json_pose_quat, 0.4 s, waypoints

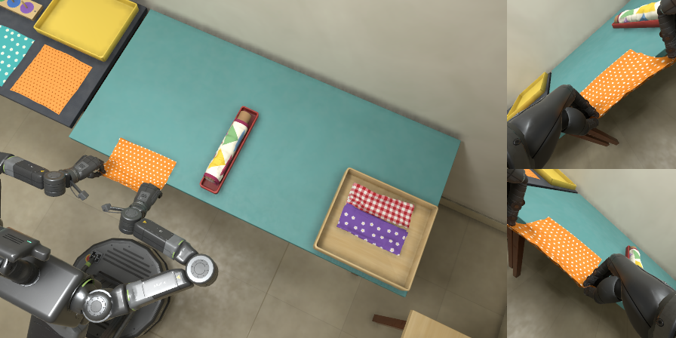R 450 -115 59, 13 7 -99, 98 15 14, 0, tips 15 38 125, 23 50 126, 5 49 126, -13 47 122, -28 49 109. L 449 99 59, 12 -7 -99, -98 13 -13, 0, tips 14 -38 125, 21 -49 125, 4 -49 126, -13 -47 121, -28 -49 109. Base. Camera 302 -620 1626, 25 11 -96, 43 -90 1
{"right": {"position": [0.450, -0.115, 0.059], "rotation": [0.027, 0.648, 0.758, 0.069], "gripper": 0.000, "thumb": [0.015, 0.038, 0.125], "index": [0.023, 0.050, 0.126], "middle": [0.005, 0.049, 0.126], "ring": [-0.013, 0.047, 0.122], "little": [-0.028, 0.049, 0.109]}, "left": {"position": [0.449, 0.099, 0.059], "rotation": [0.023, -0.655, 0.752, -0.068], "gripper": 0.000, "thumb": [0.014, -0.038, 0.125], "index": [0.021, -0.049, 0.125], "middle": [0.004, -0.049, 0.126], "ring": [-0.013, -0.047, 0.121], "little": [-0.028, -0.049, 0.109]}, "base": [0.000, 0.000, 0.000]}

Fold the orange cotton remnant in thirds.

{"right": {"position": [0.448, -0.116, 0.060], "rotation": [0.027, 0.648, 0.758, 0.070], "thumb": [0.016, 0.053, 0.120], "index": [0.021, 0.042, 0.123], "middle": [0.004, 0.044, 0.124], "ring": [-0.013, 0.048, 0.122]}, "left": {"position": [0.447, 0.100, 0.060], "thumb": [0.017, -0.053, 0.120], "index": [0.020, -0.042, 0.123], "middle": [0.005, -0.045, 0.124], "ring": [-0.013, -0.048, 0.121], "little": [-0.028, -0.050, 0.109]}, "base": [0.000, -0.001, 0.000]}
